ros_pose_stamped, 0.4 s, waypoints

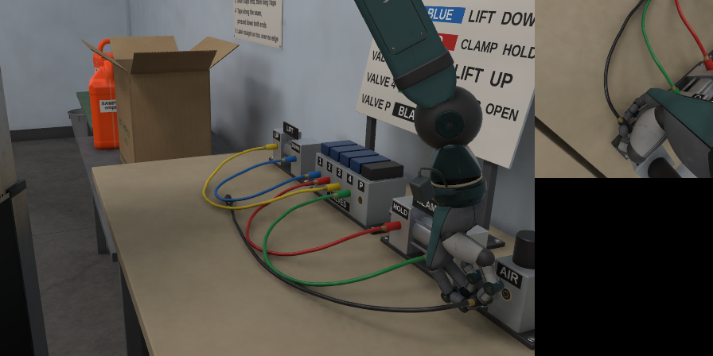R 665 -137 42, 51 -53 -68, -30 63 -72, 0, tips 17 37 104, 19 59 107, 6 45 63. Base. Camera 442 -747 406, -7 95 -32, 100 8 1
pose: {position: {x: 0.6648, y: -0.1369, z: 0.0420}, orientation: {x: -0.245, y: 0.882, z: -0.352, w: 0.194}}
gripper: {position: 0.0000}
thumb: {thumb_x: 0.0170, thumb_y: 0.0371, thumb_z: 0.1044}
index: {index_x: 0.0188, index_y: 0.0593, index_z: 0.1067}
middle: {middle_x: 0.0065, middle_y: 0.0450, middle_z: 0.0631}
base: {forward: 0.0000, left: 0.0000, turn_left: 0.000}

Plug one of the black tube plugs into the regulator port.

pose: {position: {x: 0.6698, y: -0.1356, z: 0.0430}, orientation: {x: -0.245, y: 0.882, z: -0.352, w: 0.194}}
thumb: {thumb_x: 0.0177, thumb_y: 0.0504, thumb_z: 0.0983}
index: {index_x: 0.0225, index_y: 0.0406, index_z: 0.0928}
middle: {middle_x: 0.0065, middle_y: 0.0442, middle_z: 0.0637}
